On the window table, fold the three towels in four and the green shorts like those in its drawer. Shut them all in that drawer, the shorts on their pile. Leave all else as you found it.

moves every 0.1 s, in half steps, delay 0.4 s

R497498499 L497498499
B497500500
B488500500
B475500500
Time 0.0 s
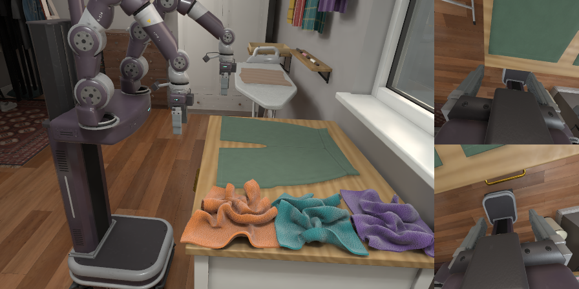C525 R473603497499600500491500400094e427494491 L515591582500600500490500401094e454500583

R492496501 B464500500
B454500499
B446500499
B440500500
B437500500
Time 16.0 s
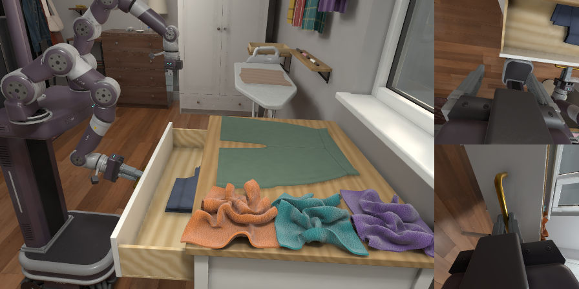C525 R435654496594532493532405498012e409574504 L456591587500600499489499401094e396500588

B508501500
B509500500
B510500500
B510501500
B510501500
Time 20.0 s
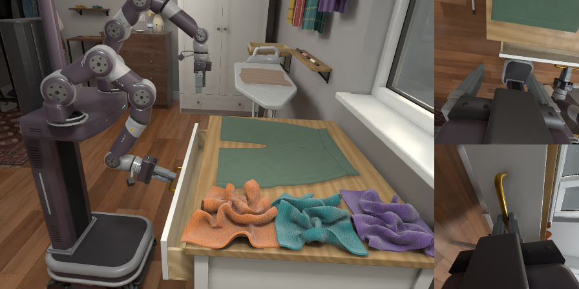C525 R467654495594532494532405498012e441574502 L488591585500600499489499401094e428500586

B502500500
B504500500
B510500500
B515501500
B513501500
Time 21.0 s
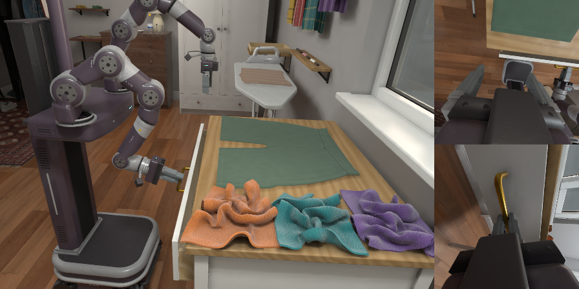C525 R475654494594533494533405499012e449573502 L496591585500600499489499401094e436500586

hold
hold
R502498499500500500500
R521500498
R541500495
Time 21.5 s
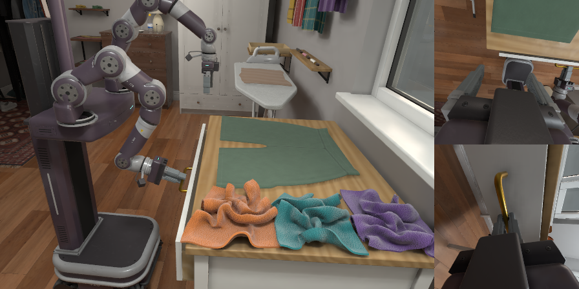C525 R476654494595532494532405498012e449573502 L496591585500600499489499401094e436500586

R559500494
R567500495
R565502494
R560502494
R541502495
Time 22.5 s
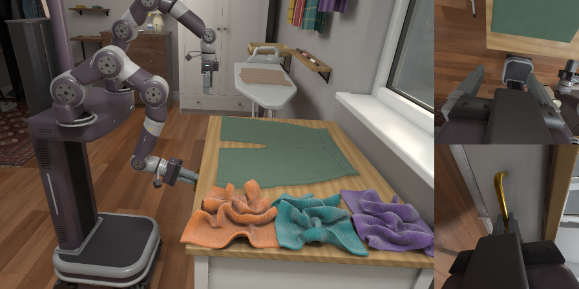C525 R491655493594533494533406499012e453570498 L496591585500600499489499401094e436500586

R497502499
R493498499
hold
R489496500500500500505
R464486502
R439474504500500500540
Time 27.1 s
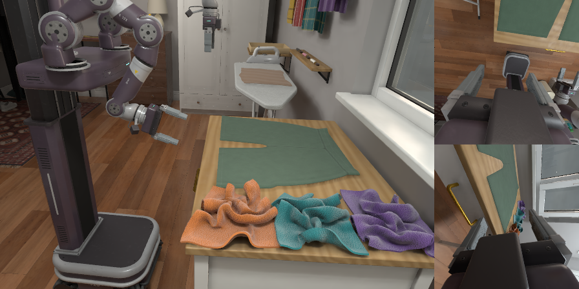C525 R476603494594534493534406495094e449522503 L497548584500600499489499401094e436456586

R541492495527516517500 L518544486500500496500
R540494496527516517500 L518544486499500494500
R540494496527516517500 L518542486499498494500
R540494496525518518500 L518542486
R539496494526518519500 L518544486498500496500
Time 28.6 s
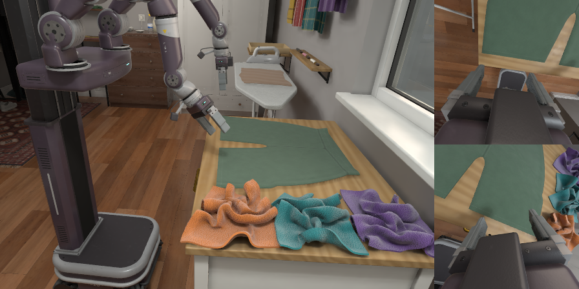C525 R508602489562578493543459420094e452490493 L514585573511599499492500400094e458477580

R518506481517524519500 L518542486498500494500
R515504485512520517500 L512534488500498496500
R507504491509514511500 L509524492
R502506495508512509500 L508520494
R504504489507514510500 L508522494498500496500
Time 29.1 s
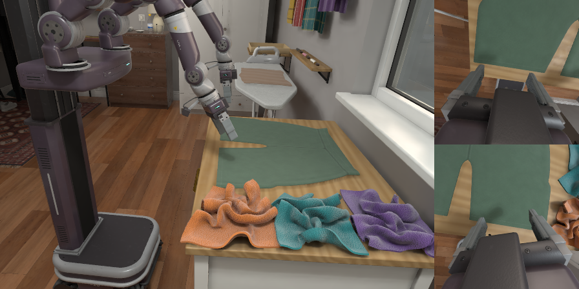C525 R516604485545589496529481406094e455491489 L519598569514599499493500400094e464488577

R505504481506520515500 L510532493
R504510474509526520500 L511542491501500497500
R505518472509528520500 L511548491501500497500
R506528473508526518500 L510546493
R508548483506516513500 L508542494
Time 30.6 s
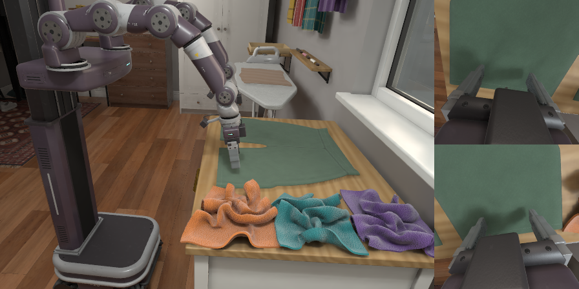C525 R522622476518598499494500400094e465513482 L526622564517598499494500400094e472512573

hold
L496496500
hold
L498498501
hold
R498504501 L498504501
R498512501 L498512501
R498518501 L498518501
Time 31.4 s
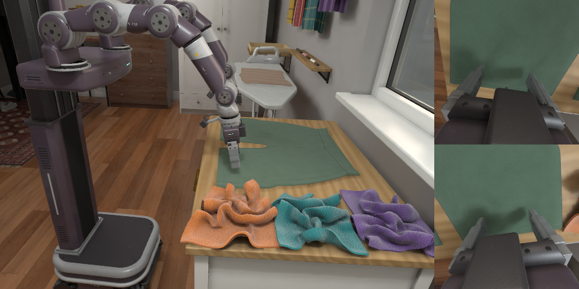C525 R522622476518598499494500400094e465513482 L526622564517598499494500400094e472512573

R500518500 L498518501
R497520499 L497520499
R497518499 L497518499
R498512501 L498512501
R498506501 L496510502
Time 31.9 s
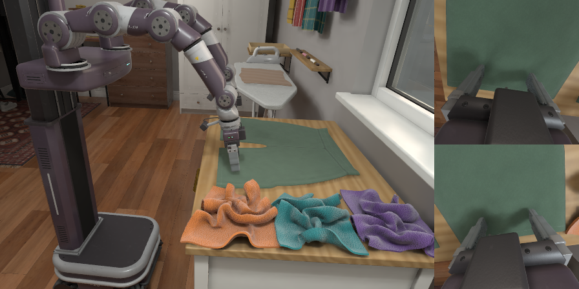C525 R522625476518598499494500400094e465516482 L526625564517598499494500400094e472514573

R498506501
hold
hold
R496504502 L496508502
R494502502 L496504502
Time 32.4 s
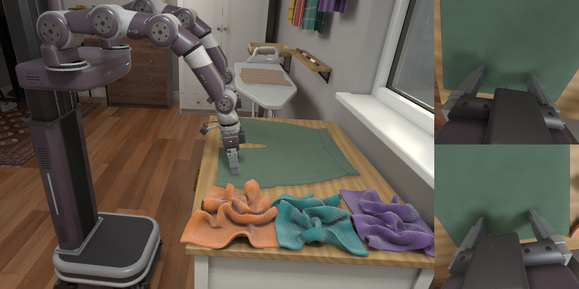C525 R522628475518598499494500400094e465520482 L526628564518598499494500400094e472517573

R490502502 L492502501
R482502503 L484502503
R476502506 L476502506
R475502507 L472502506
R476502506 L476502504
R480502504 L478502505
R484502503 L483502505
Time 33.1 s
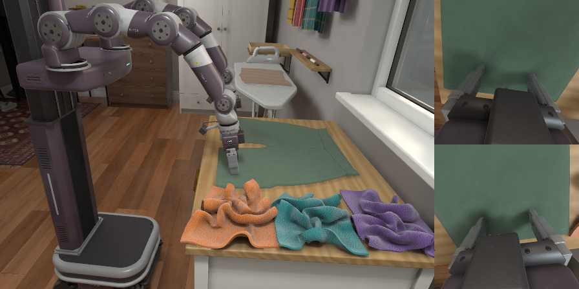C525 R521628476518598499494500400094e465518482 L526627564518598499494500400094e472516573

R487502501 L486502504
R490502502 L490502502
hold
hold
hold
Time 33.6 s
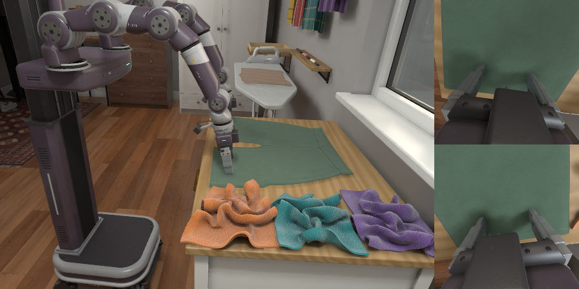C525 R516628477518598499494500400094e464515482 L521627566518598499494500400094e471513574

hold
R488502503 L488502503
R480502504 L480502504
R472502506 L472502506
R466502508 L466502506
R465502509 L464502507
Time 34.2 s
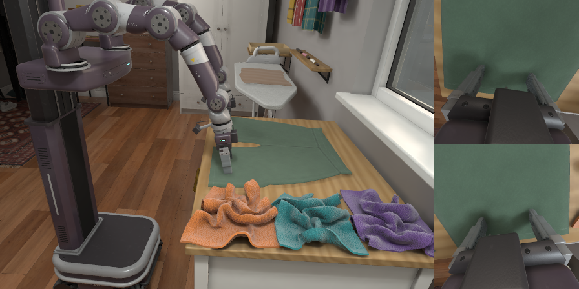C525 R515628477518598499494500400094e464515483 L520627566518598499494500400094e471513574

R464502507 L464502507
R466502506 L464502507
R466502508 L466502508
R468502507 L468502507
R470502506 L472502506
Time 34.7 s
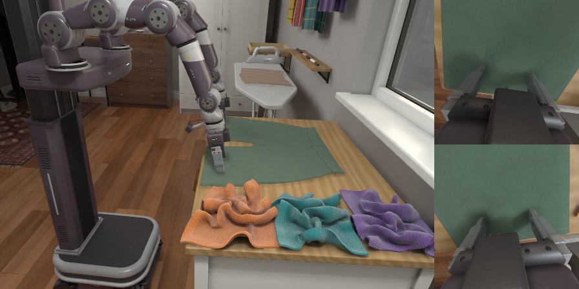C525 R508628478518598499494500400094e464511483 L513627567518598499494500400094e470510574

R478502505 L476502504
R485502504 L482502503
R489504505
hold
R494502502
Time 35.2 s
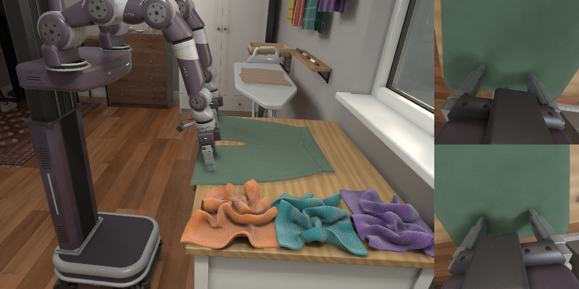C525 R501628480518598499494500400094e462508484 L506627569518598499495500400094e468507575

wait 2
R496464502 L494464502
R496426502 L494426502
R496406502 L496406502
R494410501 L496412500
R498444501 L497444499
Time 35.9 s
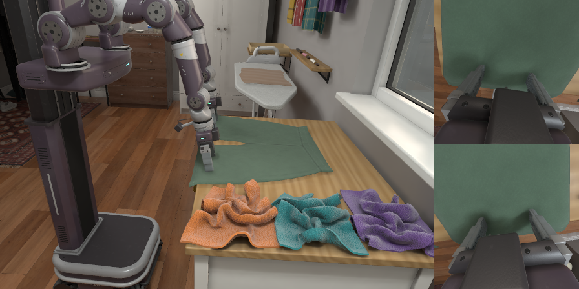C525 R500628480518598499494500400094e462507484 L505627569518598499495500400094e468507575

R500480500 L500480500
hold
hold
R484498509499494503500 L518498497500496496500
R469498520498486505500 L543496493501490491500
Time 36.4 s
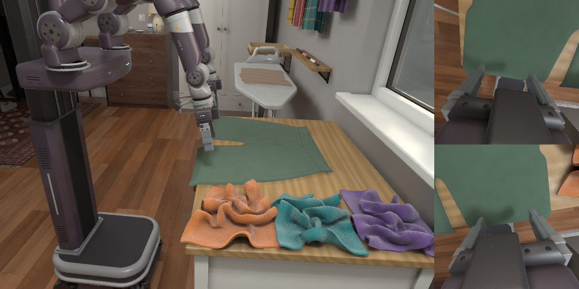C525 R499609480518598499494500400094e457490484 L504608569518598499494500400094e462490576

R456498530499478507500 L565498489501486487500
R450500535498472510500 L582498489502484484500
R447500538498470510500 L588498488503482481500
R445498539498472510500 L590496487502480480500
R445498539498472510500 L590496487502480480500
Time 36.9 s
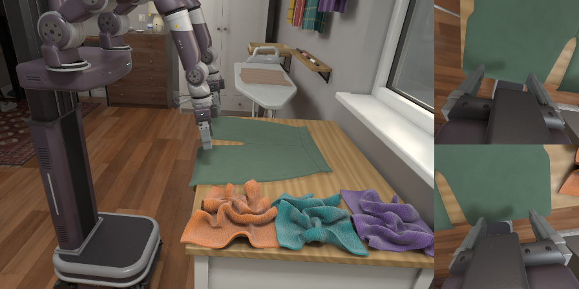C525 R497609482516599499499500400094e456489486 L509608568520598500498501400094e463491575

R446500536498470510500 L588494488503482481500
R449500533498474510500 L580496489503484481500
R456498530499478509500 L570496490502486484500
R466498521501482506500 L551496493501488487500
R478498514500488504500 L535496496501492491500
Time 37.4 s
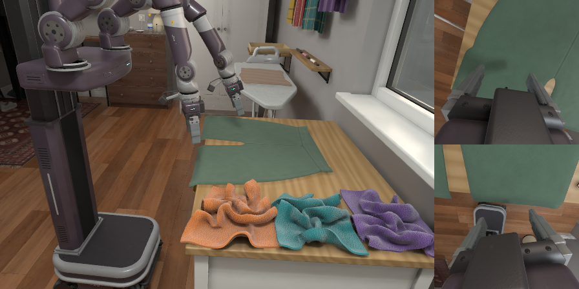C525 R483608492507600500526498404094e454485492 L533608564535593507515501401094e467502571

R486500508 L518496497
hold
hold
hold
B503501497
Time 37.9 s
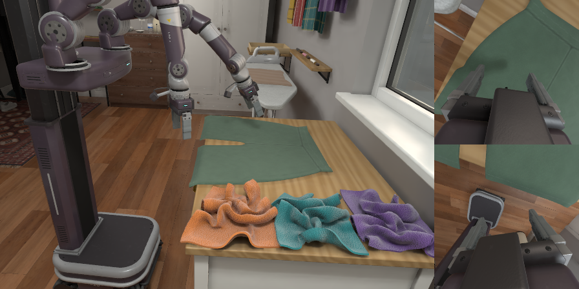C525 R473608499501600500545500411094e452484498 L550607562544589513527500404094e470515568

B511502487
B523503472
B535505459
L506504498500500500500 B544506448
L504504500 B550507440
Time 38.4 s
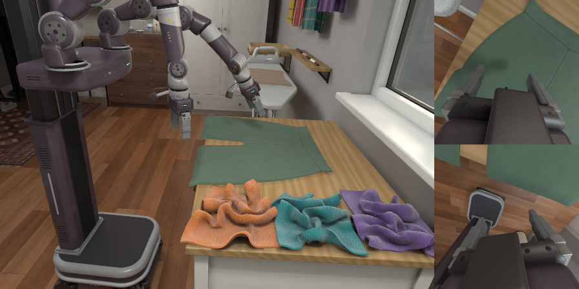C525 R473608499501600500544500410094e453484498 L551607560545588512527500404094e471515568

L500500500 B554507436
B554507435
B552507438
B547506444
B539505453
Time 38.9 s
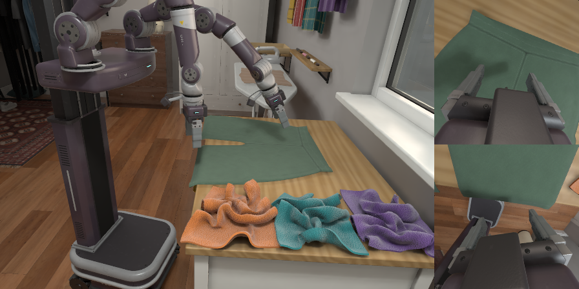C525 R486609482500600500527500404094e465484486 L575608528547588504508500400094e494516552

B528504465
B517503479
hold
hold
hold
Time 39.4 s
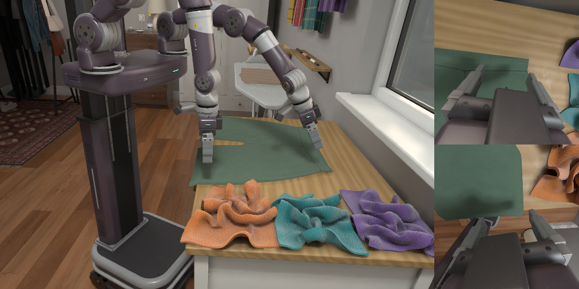C525 R497609459500600500506500400094e477484467 L594608485546588494487500401094e520515525

hold
hold
hold
hold
R496496502
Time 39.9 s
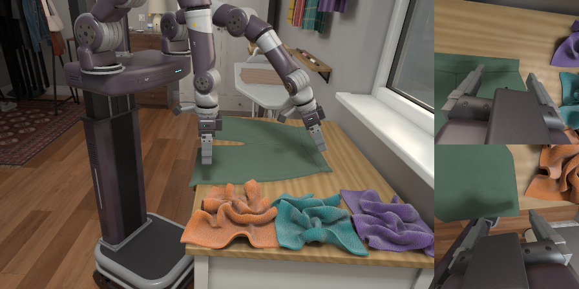C525 R497608457501600500504500400094e478484464 L594607481547588493485500401094e524515520

hold
hold
R498508501500500500493 L502506499500500500493
R498518501500500500480 L506516499500500500480
R498528501 L510524498
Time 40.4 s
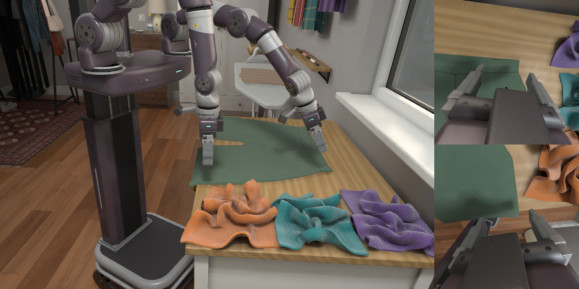C525 R497608457500600500504500400094e479484463 L595607481546588493485500401094e524515520

R497536503500500500487 L512532497500500500487
R497538503 L514534496
R494538502500500500495 L512534497499500498495
R496538502 L509534496
R496536502 L507534497
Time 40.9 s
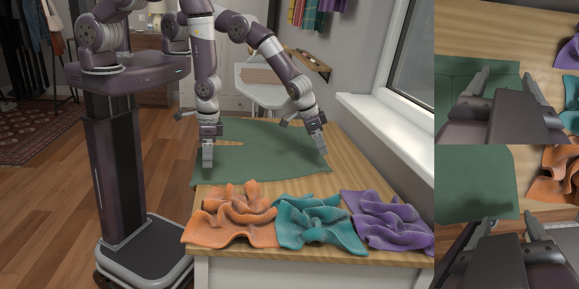C525 R497613457500600500504500400062e480487463 L596612480546589493485500401062e525520520

R498532501 L506532499
R498528501 L503526501
R498522501 L500520500
R498514501 L500512500
R498506501
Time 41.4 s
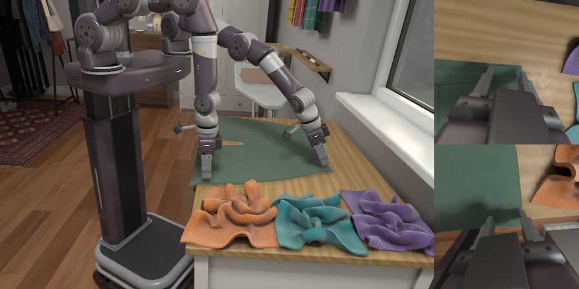C525 R497624457500600500504500400056e484497462 L600622479546588493485500401056e526534520

hold
R498502501 L496502502
hold
hold
hold
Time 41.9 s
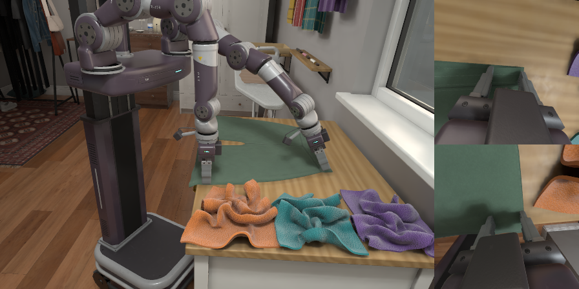C525 R497628457500600500504500400056e485502461 L600626479547588493485500401056e525542521

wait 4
R498504501 L497502503
R498506501 L497504503
hold
hold
hold
R498506505500498500490 L498504505501500502490
R498506510500498500490 L498504512501500502490
R497506512497500499490 L498504516500500500490
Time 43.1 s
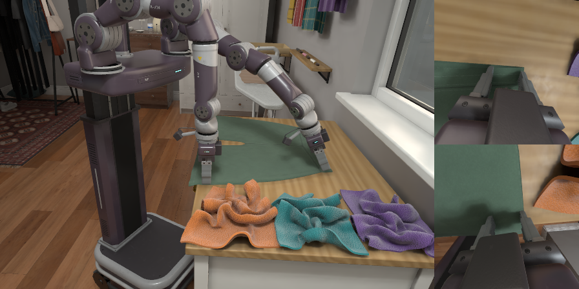C525 R497628457500600500504500400056e485502461 L600626479547588493485500401056e525542521

R497506512497500499490 L500504515500500500490
R497506512500500500490 L500504515502500499490
R495506513500500500490 L500504515502500499490
R495506513500500500490 L500504515501500502490
R495506513500500500490 L500504515501500502490
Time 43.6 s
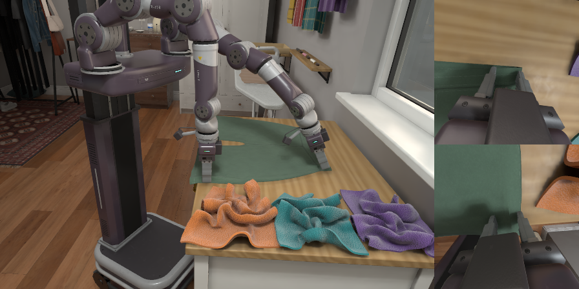C525 R497628458500600500504500400042e486502462 L601626480547588492485499401045e526541521

R495506513501500502490 L498504516500498500490
R495506513501500502492 L498504516500498500492
R496506511500500500493 L499504513500500500492
R495506509500500500494 L499504509502500499495
R494506507500500500494 L499504507503500501495
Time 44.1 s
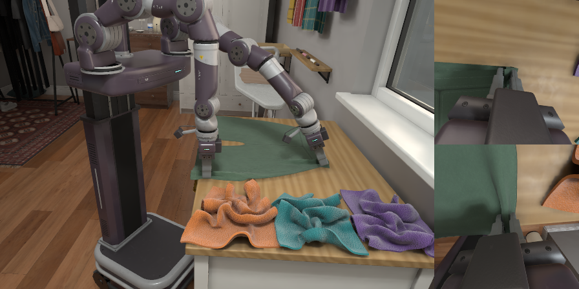C525 R497628461501600500504500400016e486502465 L601626483546588493485500401017e527539522

R495506504501500502494
hold
hold
R494492507 L500494511
R496478511 L500482515
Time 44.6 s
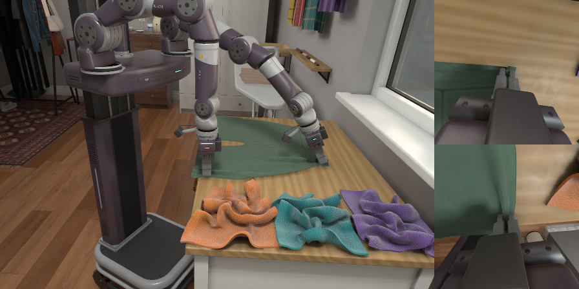C525 R497628463501600500504500400011e486502466 L601626485547588493485500401008e527537523

R497460514 L500466520
R497448519 L498456525499500498500
R498444525 L497454529497500499500
R498446527500502500500 L498456531
R502448530 L500458535
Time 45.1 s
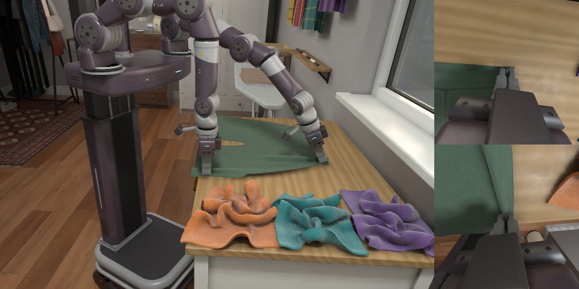C525 R497626464500600500504500400011e486500467 L601625486546588493485500401007e528534523

R503450532 L501462537497500499500
R501450532500502500500 L499464538
R499452533 L499466539497500499500
R502452534501502502500 L500468541497500497500
R502454536501502502500 L499470544497502497500
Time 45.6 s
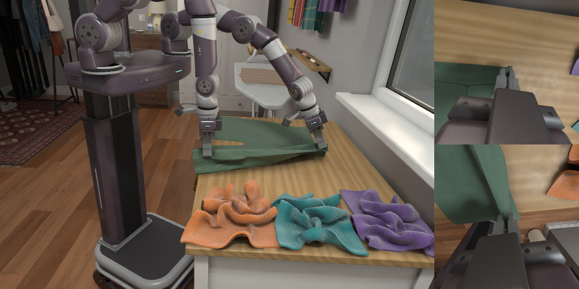C525 R497612471501600500503500400011e482486473 L602614494547588492485499401007e529519527

R501456539501502502500 L499476544495502498500
R503460542500504500500 L500480546495500498500
R503464547 L501482548495500498500
R502468549502502499500 L500482546495502498500
R502470549503502501500 L500486546495502498500
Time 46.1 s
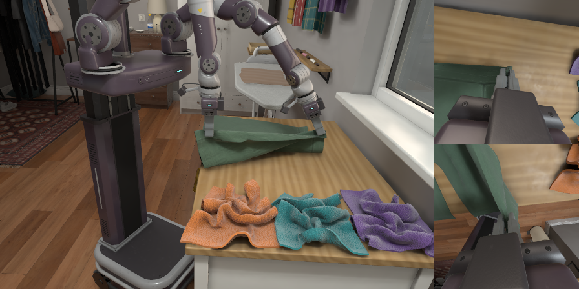C525 R498599480500600500501500400011e476475482 L602606504548587488484496401007e529508535

R503470549503504501500 L501492548494502496500
R506470550 L501498548494502496500
R504470550500502500500 L500502546492502497500
R502472545500502500500 L498504540492500497500
R501478537502502499500 L497504534495500498500
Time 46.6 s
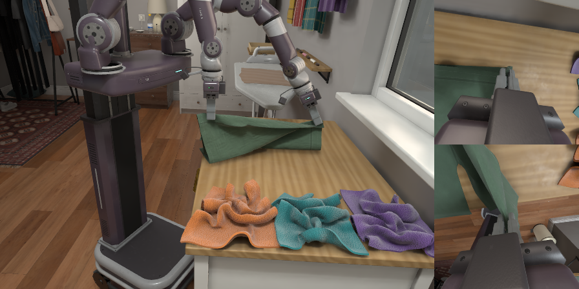C525 R500589492500600500499500400011e471468490 L603601517549585483482491402007e532499543

R501482528502502499500 L498504525495502498500
R499486518 L499504518
R499492509
hold
hold
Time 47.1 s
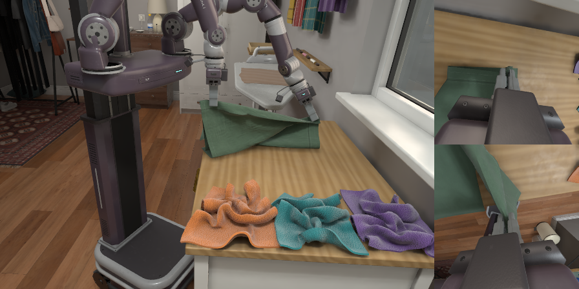C525 R501582505500600500496500400011e466465497 L603602529551583477481485403007e536496551

hold
hold
hold
hold
hold
